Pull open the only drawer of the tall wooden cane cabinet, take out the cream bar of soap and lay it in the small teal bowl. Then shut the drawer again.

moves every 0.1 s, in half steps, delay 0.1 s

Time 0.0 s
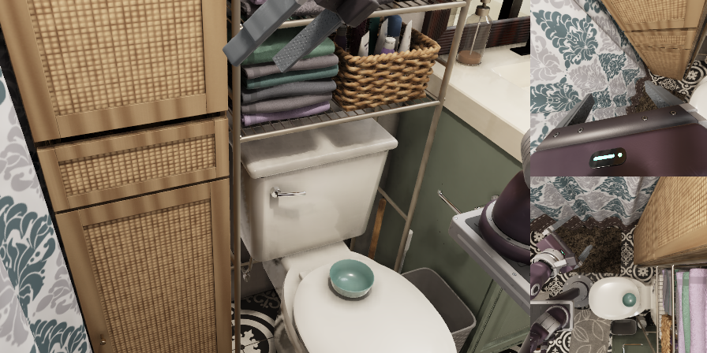C537 R499563392432573503547541578110e606508383

hold
R493506508497502501500
R480516518494506504500
R461532534486510507500
R445544547480516512500
R434554558477520514500
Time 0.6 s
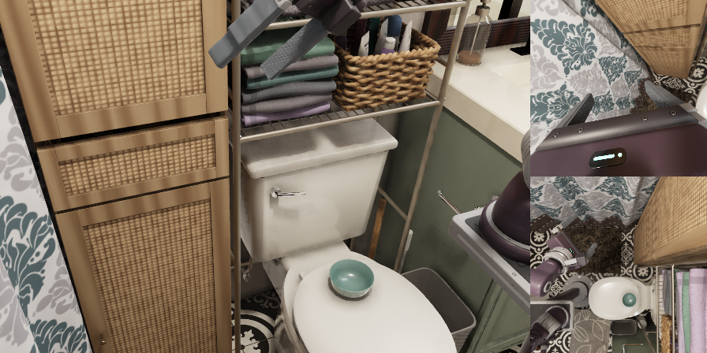C537 R493567397429571501549548572110e602508384

R431558561478524517500
R427560563477526519500
R431560561477528519500
R432560561479530520500
R436560558482530519500
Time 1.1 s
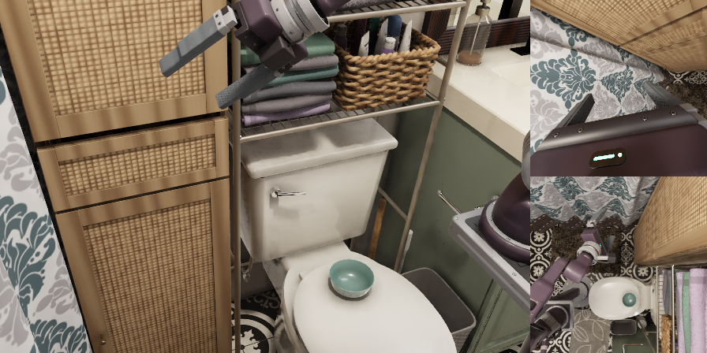C537 R475582411420560504554568549110e582509393

R438562559484532519500
R441562556486534520500
R444562553486534520500
R447564552486534518500
R450566549488534519500
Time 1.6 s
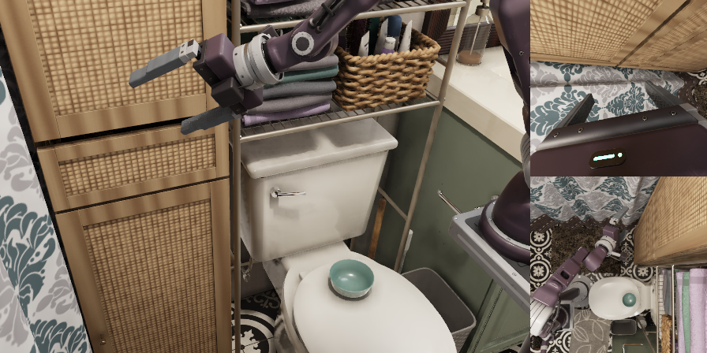C537 R460598426415548519552582523110e559518399

R454568546488534519500
R458568541488534519500
R461568538490534520500e424576517
R466570536490536520500e430582519
R471572534491536518500e433586512
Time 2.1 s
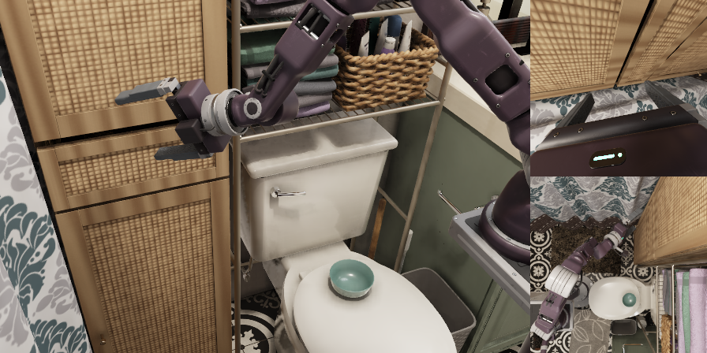C537 R449615437416537540541591501110e538535403

R475570531491534518500e441588509
R478568528492534520500e447590513
R485566526492534520500e454592507
R490560524493532519500
R494552521493528517500
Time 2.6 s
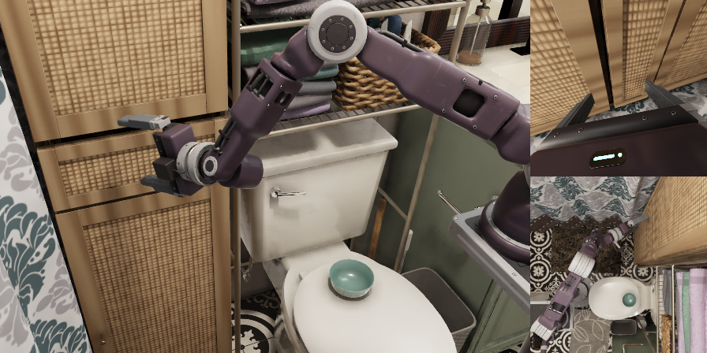C537 R443632444426528561523596484110e524557406

R496542516494522515500e478564500
R499530513496516511500e487550510
R500520511499512508500e495534513
R500512506e496522509
R499504502499502502500
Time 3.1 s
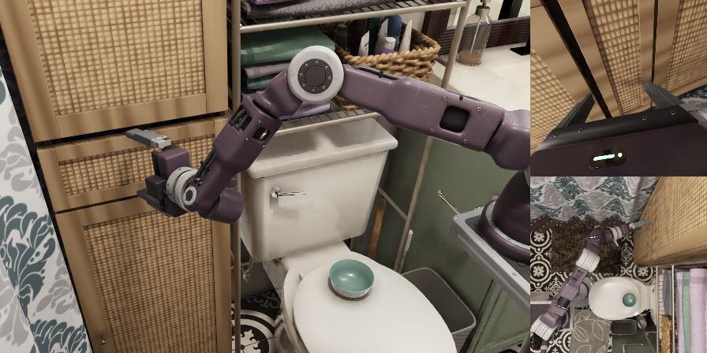C537 R443640448435523572509597478110e518572406

hold
hold
hold
R501506509500498500500
R501512520
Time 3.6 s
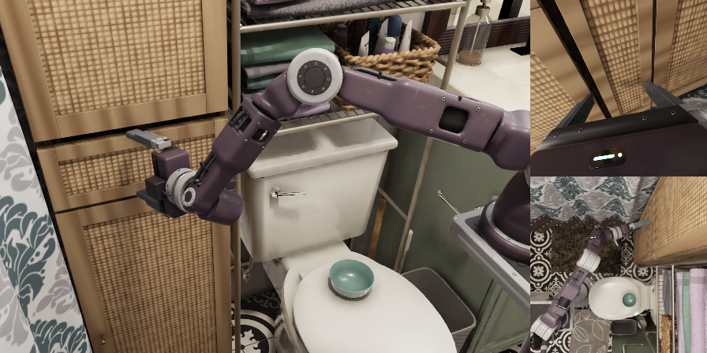C537 R443640448435523572509597478110e518573407

R496512531500498500500
R488508536
R487506533
R489506528
R492504520
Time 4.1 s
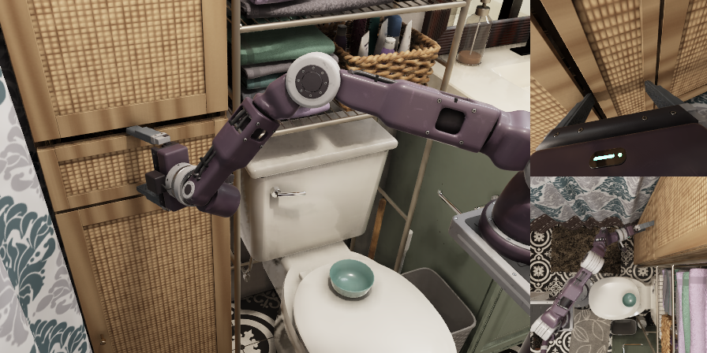C537 R441643456434522572509597478110e519576410

R495504513498500499500
R499508502493500497500
R503512493489500496500
R507510481483498493500
R513508468478498491500
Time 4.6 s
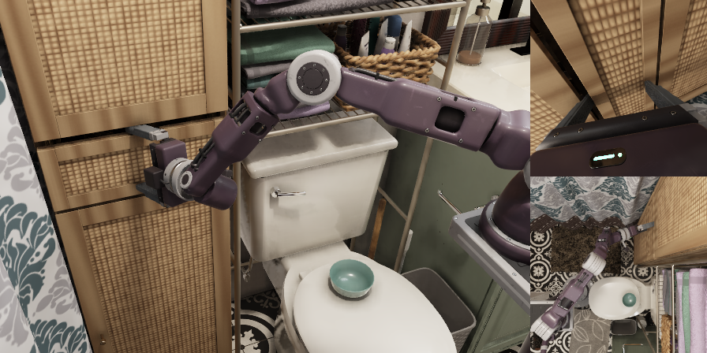C537 R440644458434527570510596473110e519576412

R519506452471500486500
R525504439465500484500
R532502425461500484500e526438510
R537502413461500484500e528440511
R541500402462500483500
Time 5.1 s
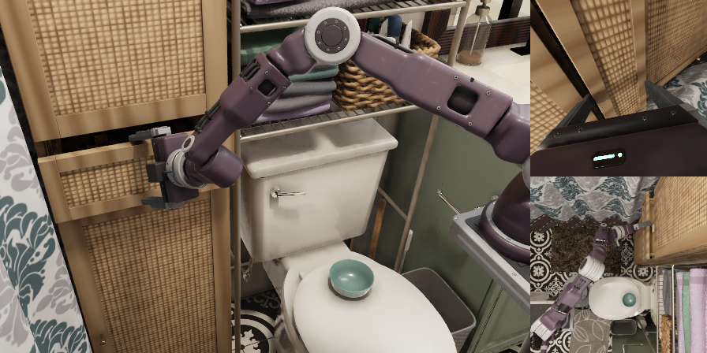C537 R445642444438551560520584449110e524563414

R542500394461498484500
R544502390463498485500
R545502389465498484500
R542500394465500484500
R538498405468500487500
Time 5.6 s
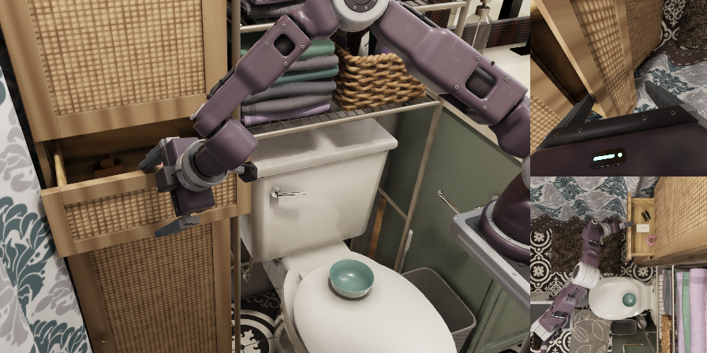C537 R456640419446574541530562427110e530550413

R533498423474498490500
R527498438478498491500
R518498455482500491500
R512498470488500493500
R507500483
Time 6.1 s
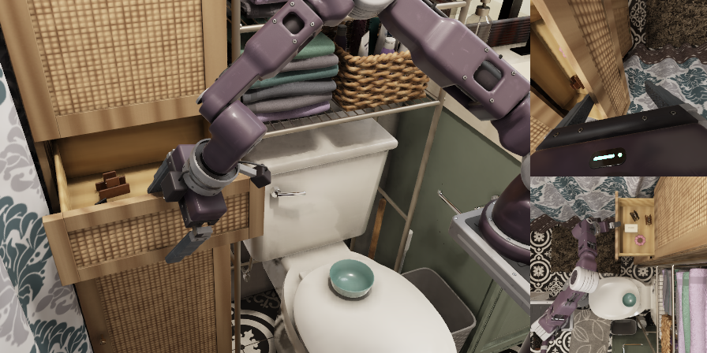C537 R462639403453584526534544417110e533546414

hold
R501502496
hold
hold
R500490500496506500500
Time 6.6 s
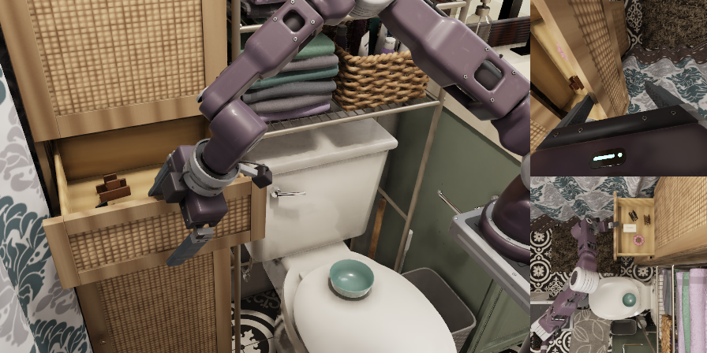C537 R463639402453585525534543416110e533545414

R499478502495514502496
R499460508492524503500
R498450510491532505492
R497442512490538504500
R497442514490538504496
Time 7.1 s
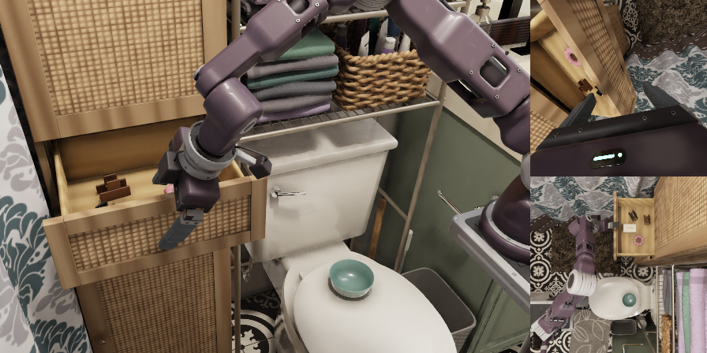C537 R463631403456585528517538409102e535542414

R495448517489538506500
R491460522489540506494
R486474529489540506500
R484488535490538504493
R484496539491538505500
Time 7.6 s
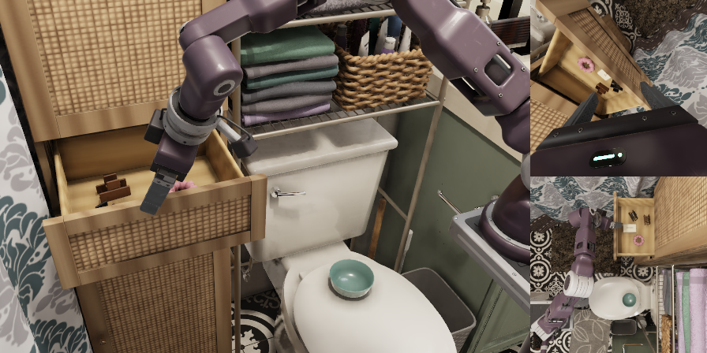C537 R461620409462586533483529406085e537540413

R483502543491538507494
R481504542491540507500
R480504544489540506493
R481506542489538506500
R480508544491538507495
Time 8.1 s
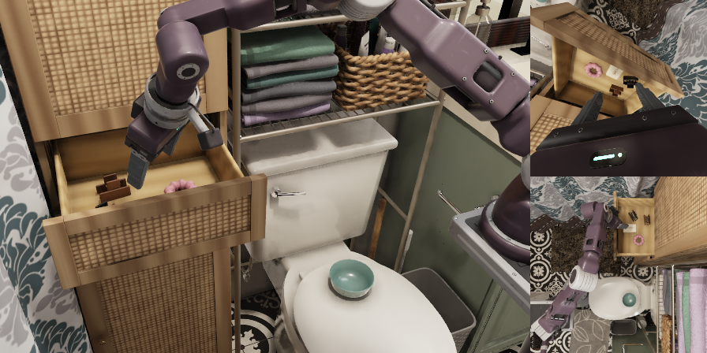C537 R456621419471588537450519415072e532546413

R482512540491538507500
R483518536491540507500
R486532531489538506500
R490544526490538504500
R491556522491538505500
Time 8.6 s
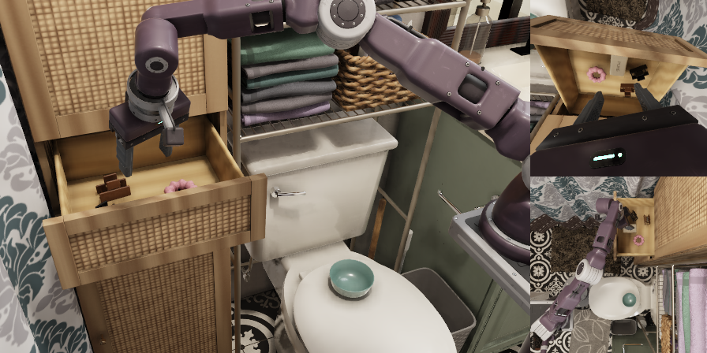C537 R452626428479591537424508436067e527556414

R493560517491536505497
R495556513493530506497
R496548509493524506497
R497534507496518505500
R498522506497512503500
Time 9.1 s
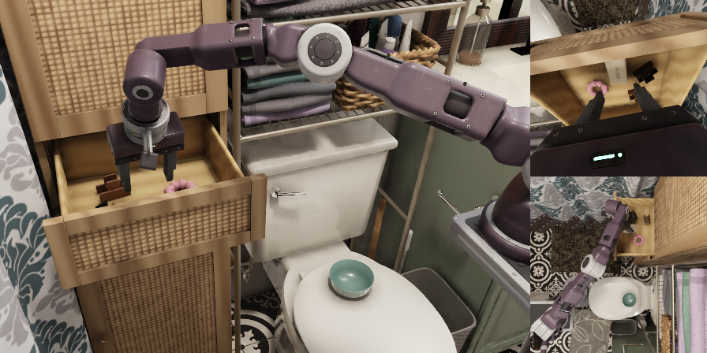C537 R451639432485592535409501459064e521569414

R499510502
hold
R500500500500500500500
hold
R500500500
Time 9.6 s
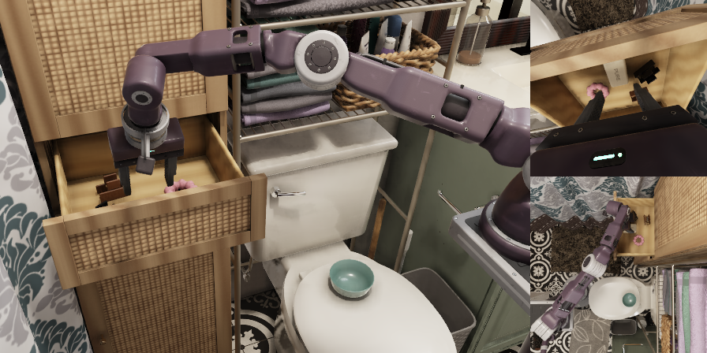C537 R451641432486593535407500462064e521571414

R501504498498498499503
R500514494492496499500
R503532488486496499500
R503554486483496500500
R503568488487496499500
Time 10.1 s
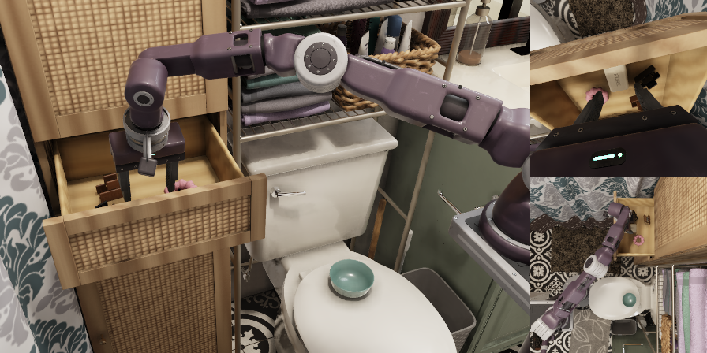C537 R451646431486595528408498460067e521573415

R500566494
R501554498
R500540500
R500522500
hold
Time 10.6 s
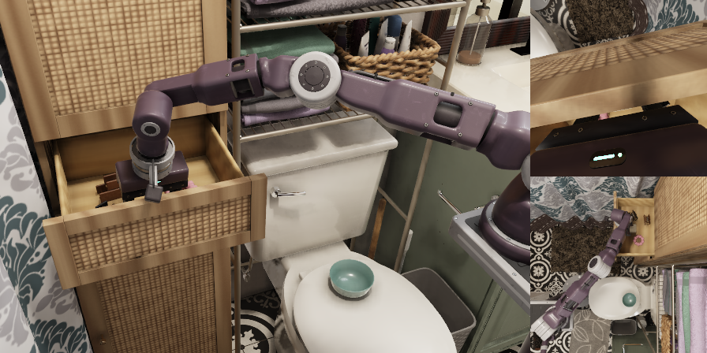C537 R451660430486596524409497459067e520581418

hold
hold
R500500500498500499460
R500500500498500499460
R500500500500500500460
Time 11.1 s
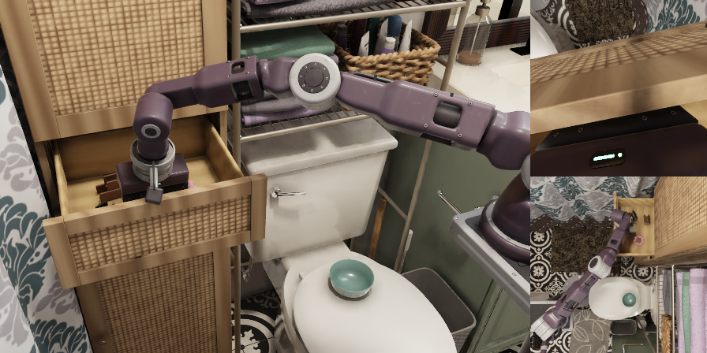C537 R451660430486596524409497459067e520581418

hold
R500500500500500500460
R500500500500500500490
R500500500500500500490
R500500500500500500490
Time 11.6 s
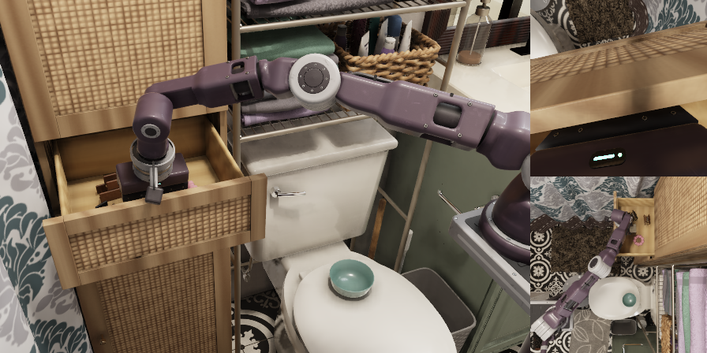C537 R451660430486596524409497459052e520582418

hold
hold
hold
hold
hold
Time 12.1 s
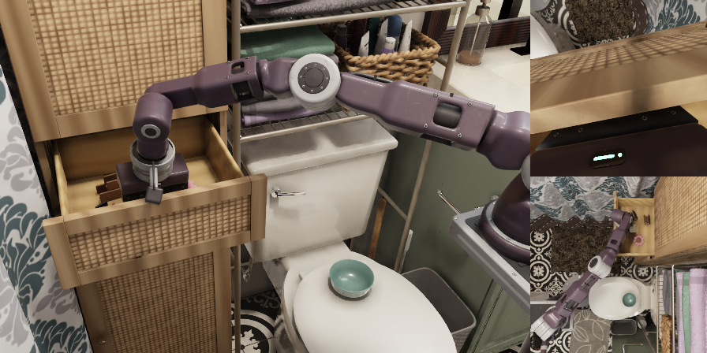C537 R451660430486596524409497459052e520582418

hold
R500480500
R500458500
R500432500
R500418500
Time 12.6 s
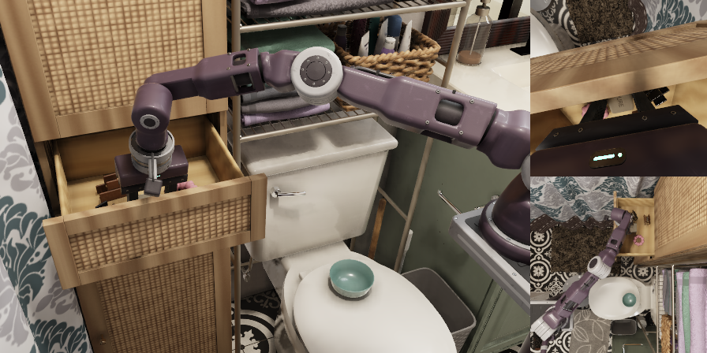C537 R451655430486596524409497459052e521579418

R500422500
R500440500
R500466500
hold
hold
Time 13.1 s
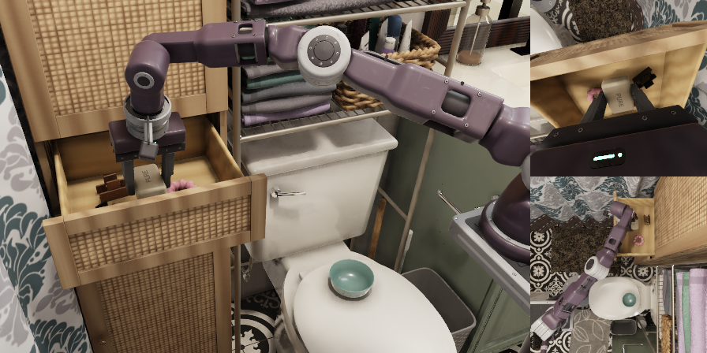C537 R451640430486596524409497459052e522571417

hold
hold
R506482502
R516460504
R532436511502500501500
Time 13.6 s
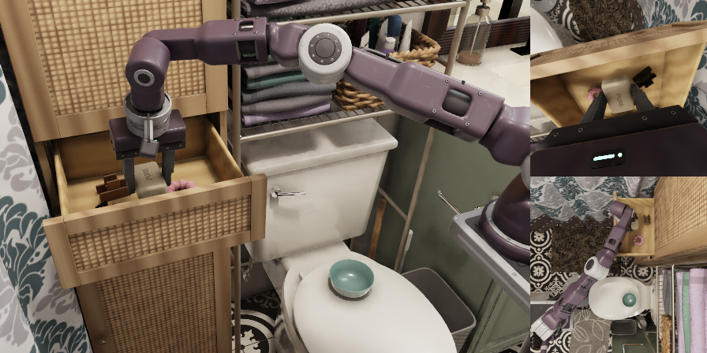C537 R452638430486596524409497459052e522571417

R550426520
R572430531504498501500
R589448540506498500500
R602472545508500501500e589410542
R608490548507500499500e588424533
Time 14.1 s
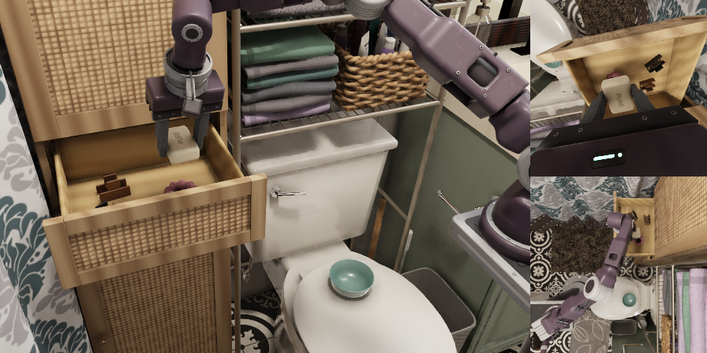C537 R468623437483595528409496458052e537550427

R610502548507500499500
R607506549509498499500
R605514549508500501500
R603522550508500501500
R601534549507500499500
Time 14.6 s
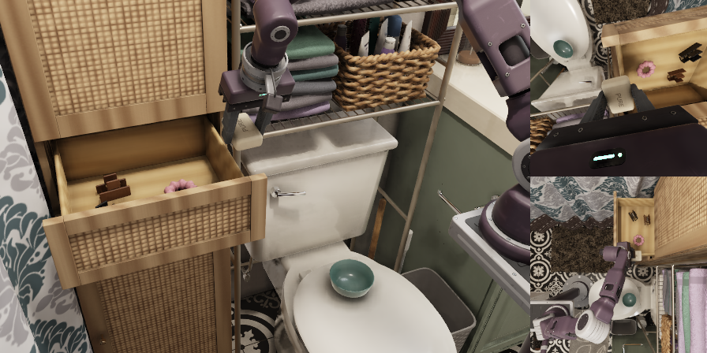C537 R495624449481592535410498457052e558533433

R597544548507502499500
R590556545506502500500
R585568541504502500500
R576580537504504500500
R566590533
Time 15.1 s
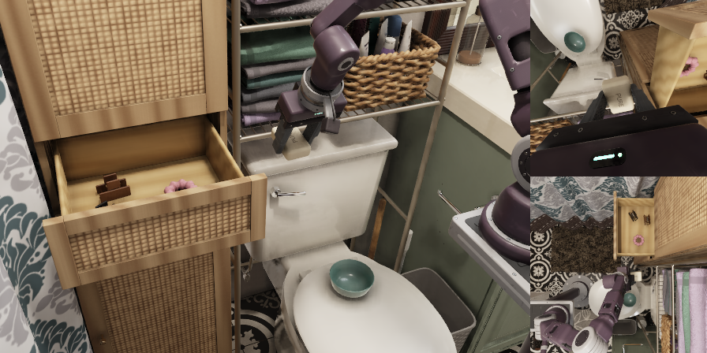C537 R518638461480590540410499457052e569530437

R555596530503504499500
R547600528503504499500e473572556
R542606525503506499500e480590567
R538608524e489600571
R536606523500506500500e497604566
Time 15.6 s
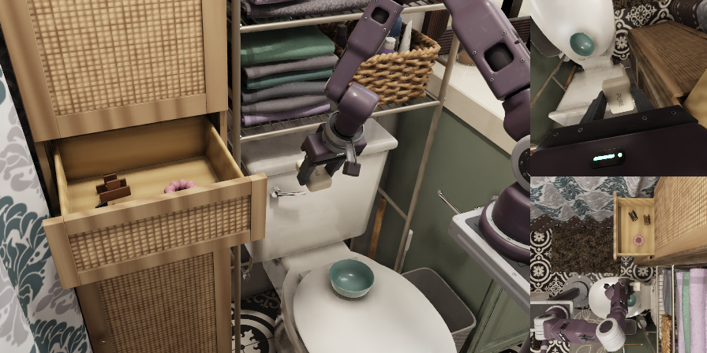C537 R531664468482589542408500460051e563544448

R536606523e506608561
R538606524502504501500e513610555
R538606524502504501500e518610546
R540606525500506500500e524608538
R544606524498504499500e530602532
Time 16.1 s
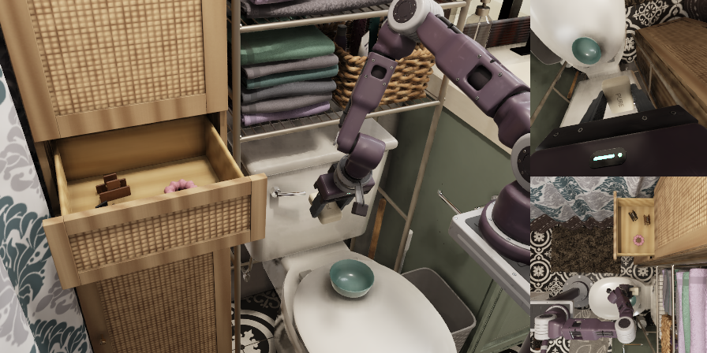C537 R540691474483589542407500464051e565572463

R547604523496504499500e535598525
R547602523496502499500
R549602522494502498500
R554600522493502497500
R554594522490502498500
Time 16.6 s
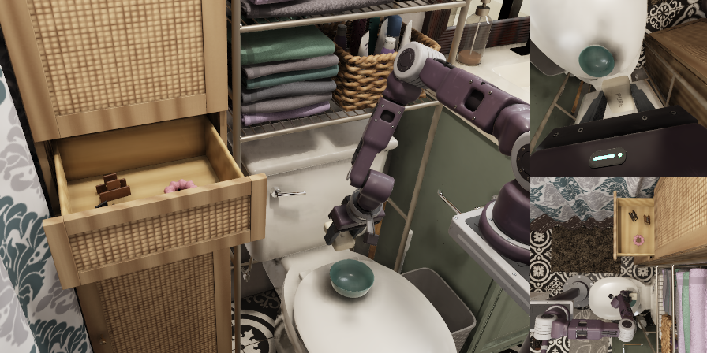C537 R552718479485591539406499466051e573596469

R552590521490502498500
R547576517493500497500
R540560514493500497500
R529542509494500498500
R519526506496500499500
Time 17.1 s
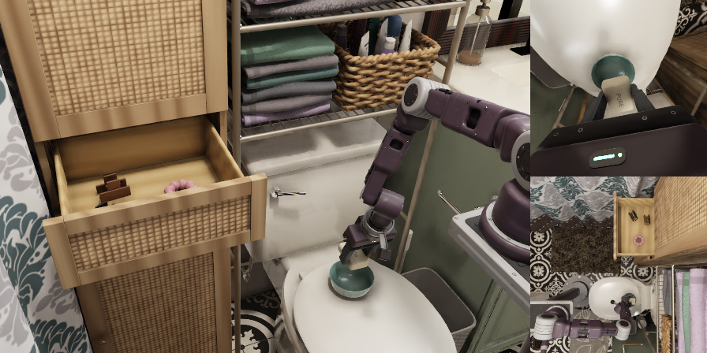C537 R564737484487594531406498466051e580613468

R509512504
hold
R500500500
hold
hold
R498520499498500499500
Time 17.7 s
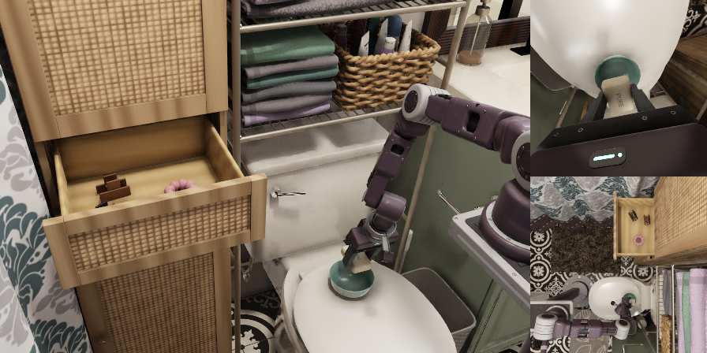C537 R566740484488595530406499466051e580616467

R496542499496500499500
R496558500497500497500
R496564499495500496500
R498560499
R498550499498500499500
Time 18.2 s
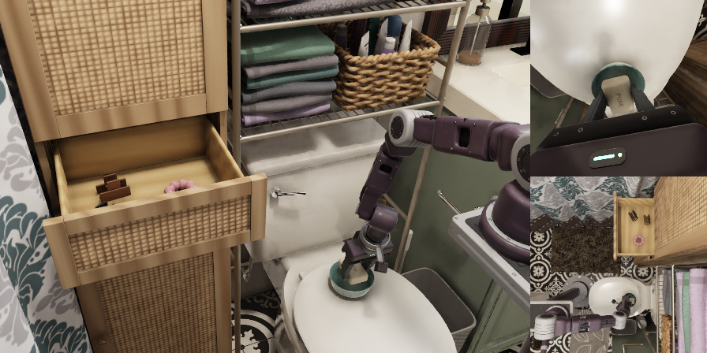C537 R565753484490596527406499466051e574626462

R500536500
R500524500498500499515
R500512500498500499511
hold
R500500500
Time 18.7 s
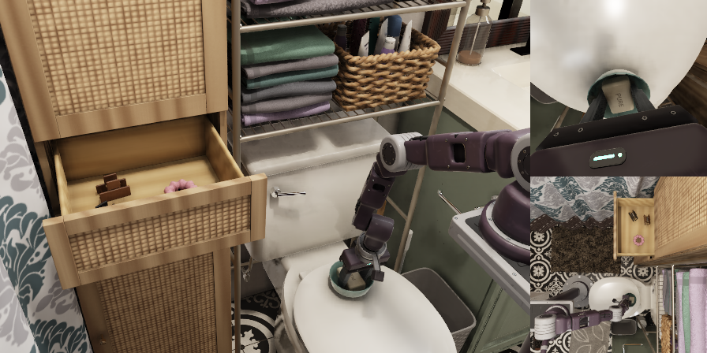C537 R565760484490596525406499466066e570635455

hold
hold
hold
hold
R501480496
R502456494
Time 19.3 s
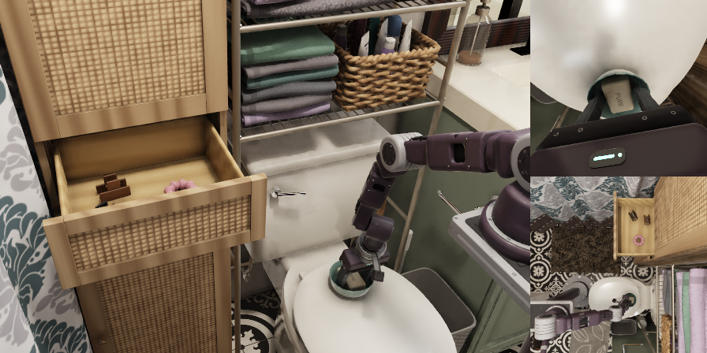C537 R565759484490596525406499466062e570635455

R501426492e529420552
R498406484
R489396470501500503500
R477398456503500503500
R463408442502500505500
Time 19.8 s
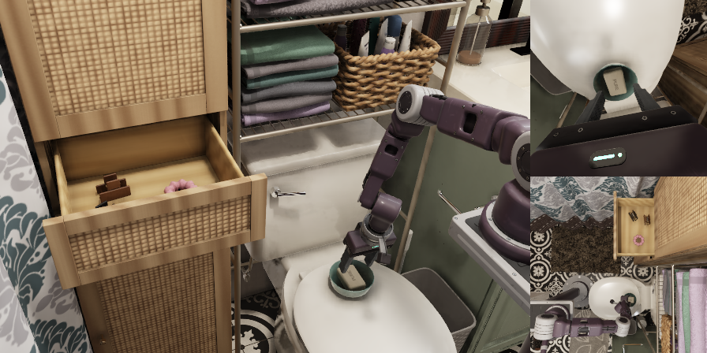C537 R564738479489596527406499466062e577615466

R452418431502500505500
R446424425503500508500
R445426422503498508500
R445426422503498508500
R445426422504498506500e460476488
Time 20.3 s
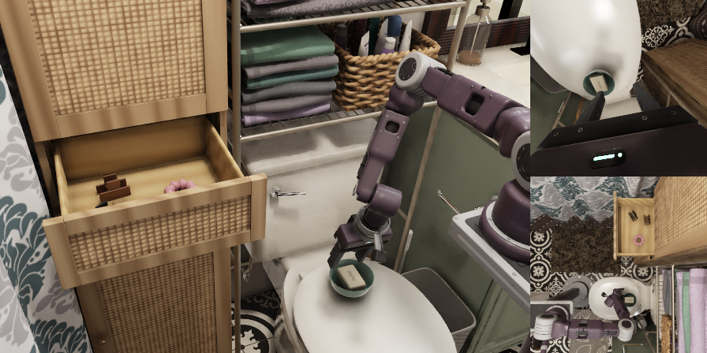C537 R550715459483594530406495465062e573599468

R445426422506500507500
R443428421505500509500
R443428421505500509500
R443428421503498508500
R441428422504498506500e425478457
